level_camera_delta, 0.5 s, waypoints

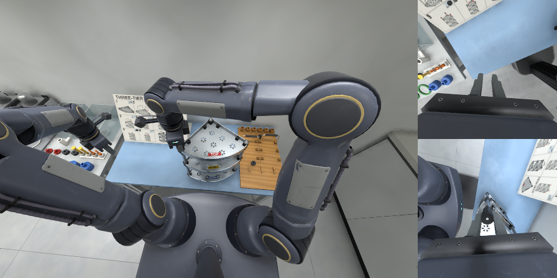R -108 446 267, 0 100 0, -22 0 97, 26. L -446 553 304, 0 100 0, 82 0 -57, 20. Base. Camera 784, 0 83 55, 100 0 0

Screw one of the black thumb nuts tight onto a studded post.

R500501500500631500474 L500500500500500500500 B500500500
